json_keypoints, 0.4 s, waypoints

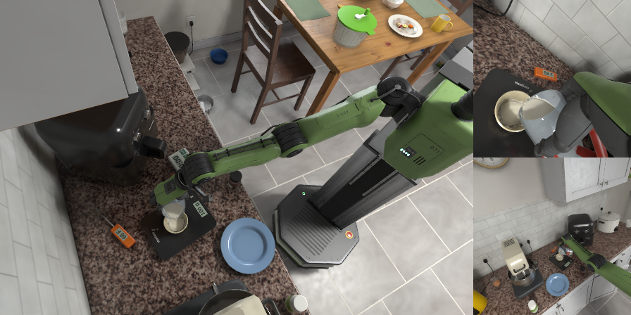R 716 -435 117, -13 -6 -99, 91 -41 -10, 71, tips 15 4 125, 20 94 128, 4 87 126, -13 90 122. Camera 870 -135 1004, -42 -27 -87, -71 70 12
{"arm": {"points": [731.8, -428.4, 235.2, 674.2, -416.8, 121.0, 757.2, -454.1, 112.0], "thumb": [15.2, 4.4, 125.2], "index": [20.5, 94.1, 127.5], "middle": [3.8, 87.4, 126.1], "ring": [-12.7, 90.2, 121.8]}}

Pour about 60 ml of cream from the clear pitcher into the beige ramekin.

{"arm": {"points": [735.6, -425.7, 235.3, 682.1, -423.4, 121.3, 753.3, -450.0, 113.0], "thumb": [17.0, 44.3, 119.2], "index": [20.4, 80.8, 129.5], "middle": [4.1, 73.2, 124.0], "ring": [-12.7, 89.9, 121.8]}}
